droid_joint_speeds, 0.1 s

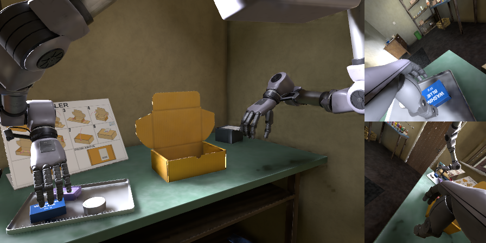R joints -11 13 104 -123 101 83, 261 -122 907, -4 13 -99, -26 96 14, 62, tips 15 8 124, 24 85 125, 5 85 125, -14 85 121, -36 86 110. L joints -15 54 64 -121 99 -7, 168 560 833, 0 -1 -100, 96 28 -1, 74, tips 15 -3 124, 25 -91 126, 5 -91 125, -15 -91 122, -37 -91 108. Torso joints 571. Base. Camera -480 366 1109, 95 -26 -17, -27 -96 -3

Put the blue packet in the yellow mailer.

[0.00, 0.02, 0.00, 0.02, 0.00, 0.00, 0.35, 0.000, 0.000, 0.000, 0.000, 0.000, 0.000, 0.000, 0.000, 0.000, 0.000, 0.000, 0.000, 0.000, 0.000, 0.000, 0.24, -0.26, -0.39, -0.35, -0.11, -0.22, 0.23, 0.000, 0.000, 0.000, 0.000, 0.000, 0.000, 0.000, 0.000, 0.000, 0.000, 0.000, 0.000, 0.000, 0.000, 0.000, 0.000, 0.000, 0.000, 0.00]
